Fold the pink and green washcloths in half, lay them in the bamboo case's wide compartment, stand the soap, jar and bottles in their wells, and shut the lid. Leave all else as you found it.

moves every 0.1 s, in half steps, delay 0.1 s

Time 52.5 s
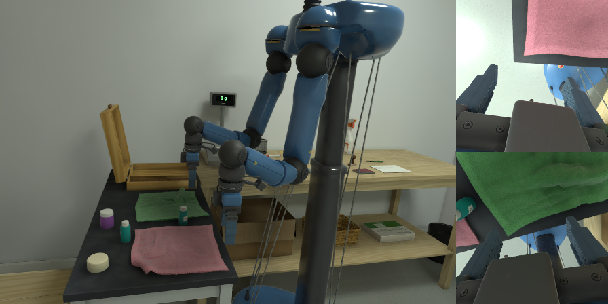C514 R469610546500600500489500599094e529571595 L505610447500600500489500599094e559577501

hold
B503505500
B509516499
B516528498
B520535498
B518532499
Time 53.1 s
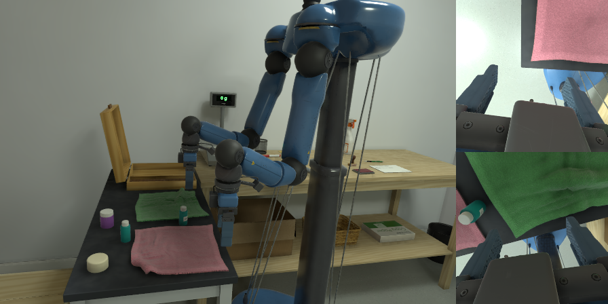C514 R465609539500600499490501599094e526571588 L501609440499600499490501599094e556577494

B511520499
hold
hold
hold
hold
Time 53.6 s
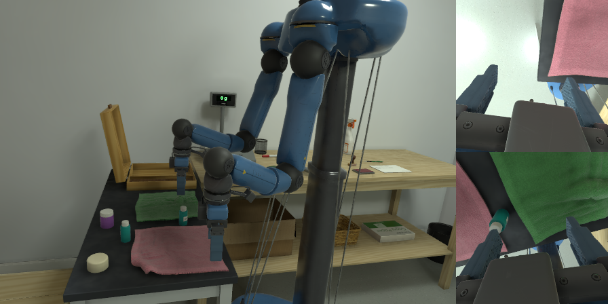C514 R461610530500600500490500599094e522571578 L497610431500600500490500599094e551577484

hold
hold
hold
hold
hold
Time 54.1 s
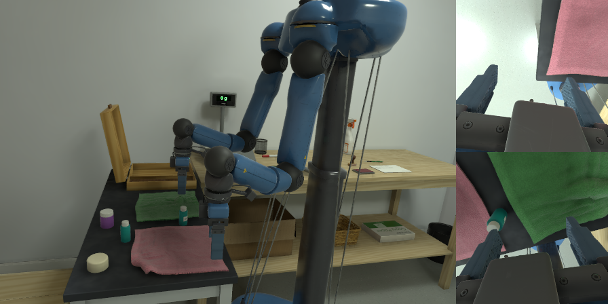C514 R461610529500600501490500599094e522571579 L496611430500600500490500599094e551577485

hold
R501498498500494500460 L498498506498494503460 B500500500
R498500485500486500460 L492506502497486505460
R496500473500476500460 L484512499499476502460
R496500469500466500500 L480514501501468498460
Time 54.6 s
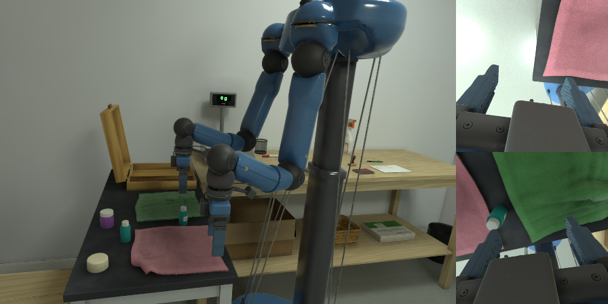C514 R461610528500600500482500598089e521570578 L496611432498600498482501598084e552577485

R498498470500464500466 L481512507501466498471
R499496471500464500500 L484510511503466499500
R498496473500464500500 L484510511503464499500
R498498470500462500500 L482510510501464498500
R499500468498462499500 L480512509500464500500
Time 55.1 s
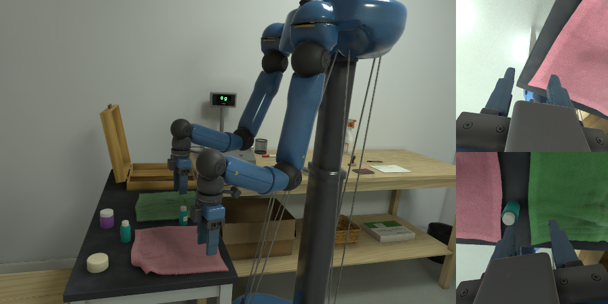C514 R460609520500600500449500586048e518568572 L491614434500600500450500587048e550577484

R497500467498464499500 L480512506500464500500
R496502469500464500500 L481512507500464500500
R498504470500464500500 L480512509500466500500
R498506473499464502500 L482512510500466500500
R498508473499464502500 L483510508500464500500
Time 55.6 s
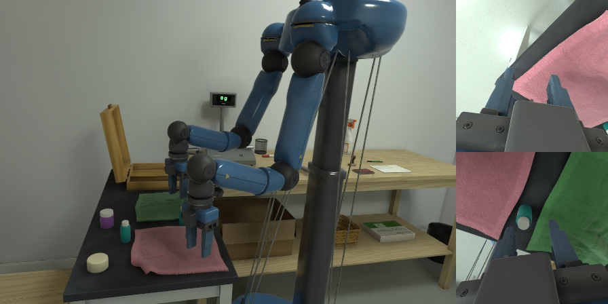C514 R460610511501600500422500563048e516564567 L485618436501600500424501565048e547576483

R498512473500464500500 L481510507500464500500
R499518476500464500500 L481512507499464502500
R498520477500464500500 L480512509499464502500
R499522480498462499500 L482512510500466500500
R499524483498462499500 L481512507500466500500
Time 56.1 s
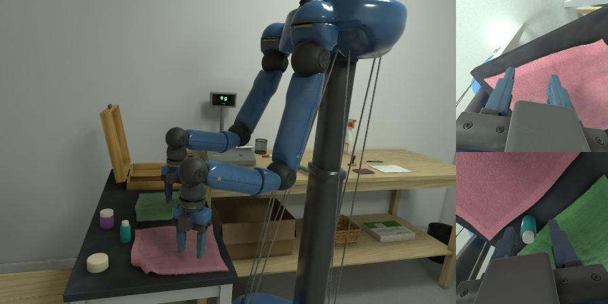C514 R459615504500600500405500532048e514561562 L480621438500600499406501535048e545576483

R500526486500464500500 L481512507502464501500
R500528488499464502500 L480510509502464501500
R499528490499464502500 L482510510500466500500
R499528490500464500500 L482512510500466500500
R498526492500466500500 L481512507499466502500
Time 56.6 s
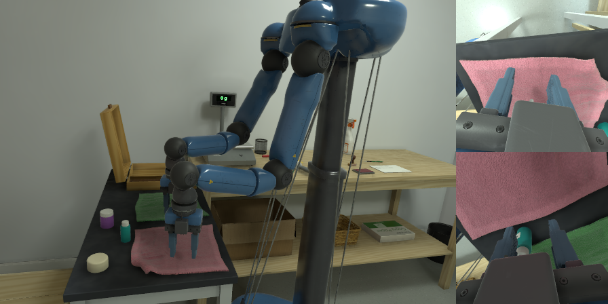C514 R459623500501600500400501496048e512559560 L474625441501600500400501502048e542575482

R499520494500472500500 L485508505500472500500
R500514496500480500500 L491504503500480500500
L495502504
R501502498
R500500500 L502500501500500500500
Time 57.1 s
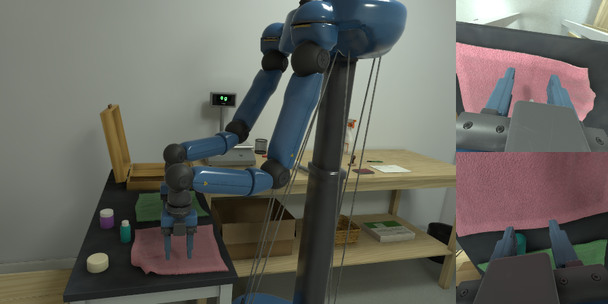C514 R459627499501600500403501477048e511557558 L471627442501600500402501483048e540575482

hold
hold
hold
R499520497499498502500 L500522496500496500500
R498542496499496502500 L502542494501494503500
R499544497 L502546494
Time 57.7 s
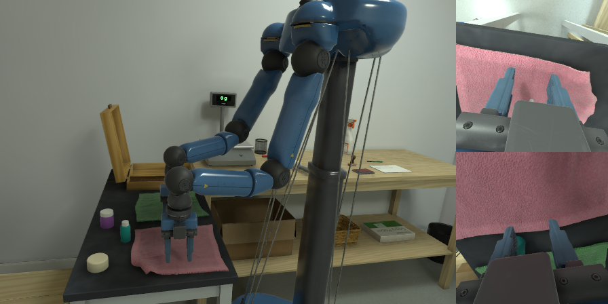C514 R459630499500600500403500477048e511557557 L471630441501600500402501481048e540575481

R499536497 L500538496
R500520500 L500522500
R500506500
hold
hold
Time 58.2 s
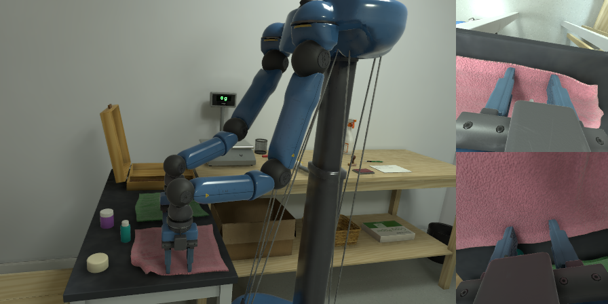C514 R458636498500600500403500476048e509555555 L471636441499600500402499480048e540575481

R500502500500500500490 L500502500501500498490
R500502500500500500490 L500502500501500498490
R500502500500500500490 L500502500500500500490
L500502500500500500490
L502502501500500500490
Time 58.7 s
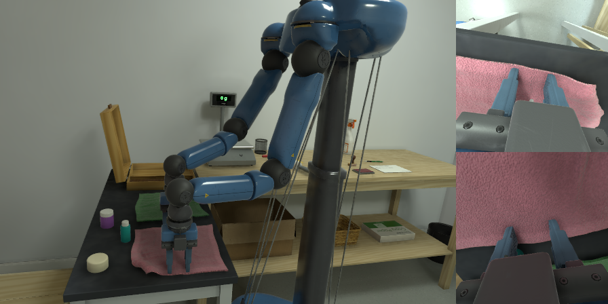C514 R458636498500600500403500476044e509555555 L471636441500600500402500480038e540575481

R500502500500500500490 L502502501500500500490
R502502501500500500490 L500502500500500500490
R502502501500500500490 L500502500500500500490
R500502500500500500490 L500502500500500500490
R499502502500500500490 L500502500500500500491
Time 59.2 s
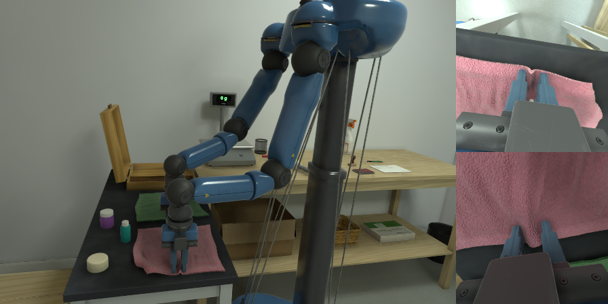C514 R458636498500600500403500476028e509555556 L471636441500600500402499480011e540575481

R499502502500500500490 L500502500500500500495
R500502500500500500490
R500502500500500500491
R500502500500500500491
R500502500500500500491
R500502500500500500494 L500502500501500498490
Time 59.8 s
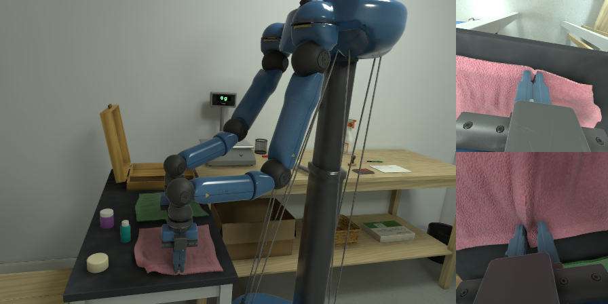C514 R458636498500600499403499476012e510555556 L472636441499600500402499480005e540575481

R500502500501500498494
R500502500501500498494 L500502500500500500500
R499502502500500500494
R499502502500500500495
hold
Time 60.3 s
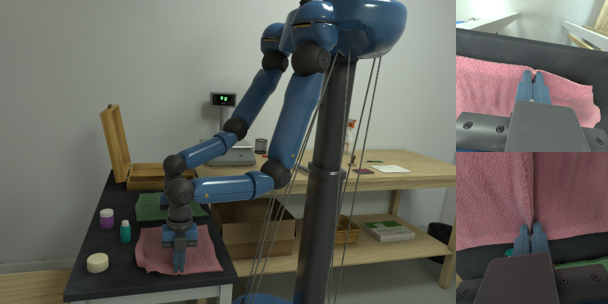C514 R458636498500600500403500476006e509555555 L472636441500600500402500480004e540575481

R501504503
hold
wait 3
R502486497 L500484496
R503466492501502503500 L501464491500498500500
R504440486 L503440485501498503500
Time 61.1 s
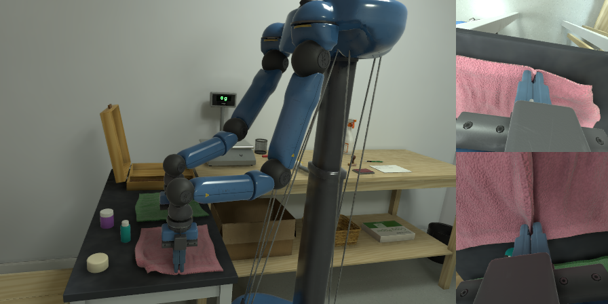C514 R458635498500600499403500476005e509555555 L472635440500600500402500480004e540575481

R507420481499500502500 L506420480500498504500
R507410478498502506500 L507408481498498506500
R506408483498502511500 L506406483496498509500
R504406486497500515500 L504406486496498514500
R502406489496500521500 L502406489496498521500
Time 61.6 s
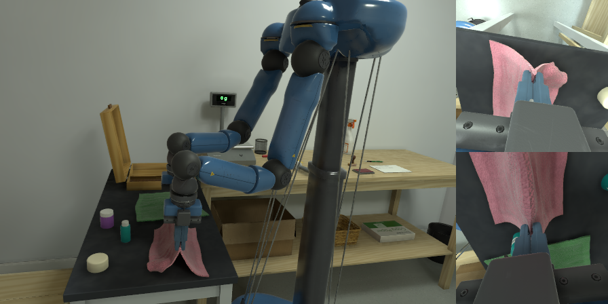C514 R460614493494600498403494477005e513557556 L473613436494600499403493478004e541575480

R500408493494502527500 L500408496494500527500
R502410497493500529500 L501412498493500529500
R502412501494500532500 L501416498492500531500
R502420501495500530500 L500420500493500529500
R498438499495500523500 L500438500495500523500
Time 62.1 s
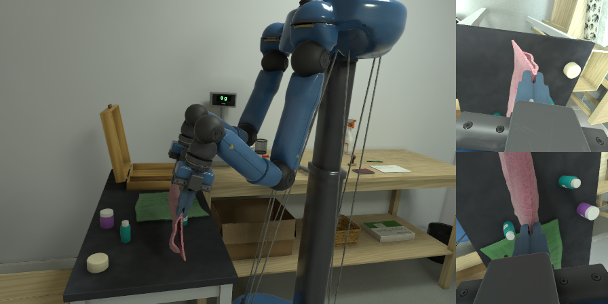C514 R460588491470595492408469478005e520561557 L473588434469595493407468479004e544575480

R498458499496500517500 L498458499496500517500
R497480501 L497480501
hold
R498500499499500502500 L500500500499500502500
L500498500
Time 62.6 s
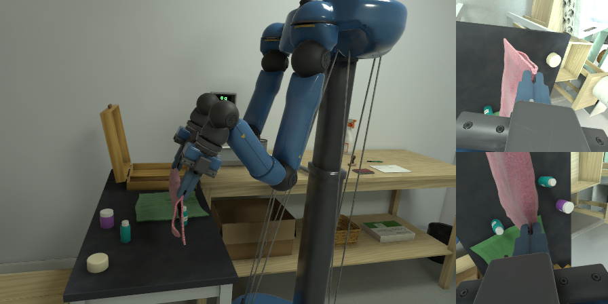C514 R460578491458590490412457479005e522562557 L473578434458590490412457480004e545575480

hold
R502498501
hold
hold
hold
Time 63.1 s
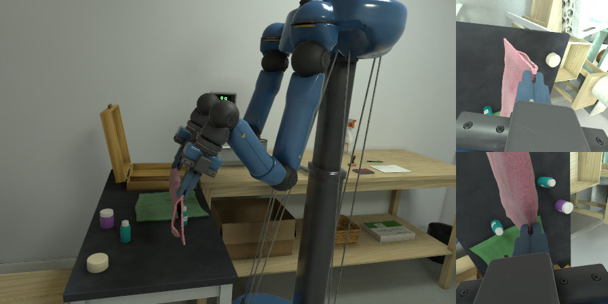C514 R460578491457590490413456479005e523562557 L473578434457590490412456480004e545576480

L500500500
hold
hold
hold
hold
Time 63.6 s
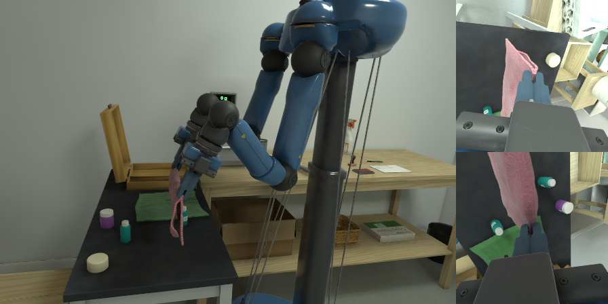C514 R460578491457590490413456479005e523562557 L473578434457590490412456480004e545576480

hold
hold
hold
hold
R477508495 L477506495
R467512493 L467512493
